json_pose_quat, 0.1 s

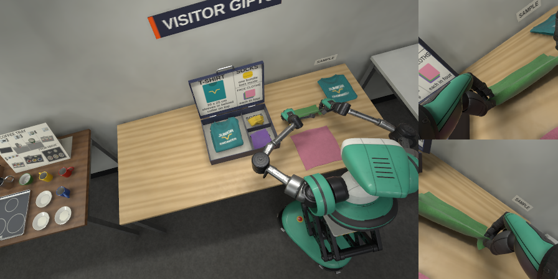R 627 -119 864, 14 9 -99, 99 -2 14, 0, tips 13 40 124, 17 56 126, 4 55 124, -12 49 122, -27 52 110. L 624 93 867, 14 -10 -99, -99 1 -14, 1, tips 19 -38 124, 22 -54 126, 3 -53 125, -12 -47 122, -28 -49 109. Base. Camera -147 583 2270, 48 4 -87, -21 -96 -16
{"right": {"position": [0.627, -0.119, 0.864], "rotation": [0.018, 0.711, 0.699, 0.081], "gripper": 0.000, "thumb": [0.013, 0.040, 0.124], "index": [0.017, 0.056, 0.126], "middle": [0.004, 0.055, 0.124], "ring": [-0.012, 0.049, 0.122], "little": [-0.027, 0.052, 0.110]}, "left": {"position": [0.624, 0.093, 0.867], "rotation": [0.014, -0.698, 0.711, -0.085], "gripper": 0.001, "thumb": [0.019, -0.038, 0.124], "index": [0.022, -0.054, 0.126], "middle": [0.003, -0.053, 0.125], "ring": [-0.012, -0.047, 0.122], "little": [-0.028, -0.049, 0.109]}, "base": [0.000, 0.000, 0.000]}

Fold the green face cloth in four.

{"right": {"position": [0.628, -0.118, 0.865], "thumb": [0.019, 0.070, 0.109], "index": [0.020, 0.036, 0.118], "middle": [0.004, 0.049, 0.122]}, "left": {"position": [0.625, 0.093, 0.867], "rotation": [0.017, -0.698, 0.711, -0.085], "gripper": 0.000, "thumb": [0.019, -0.070, 0.109], "index": [0.019, -0.035, 0.118], "middle": [0.004, -0.046, 0.121]}}
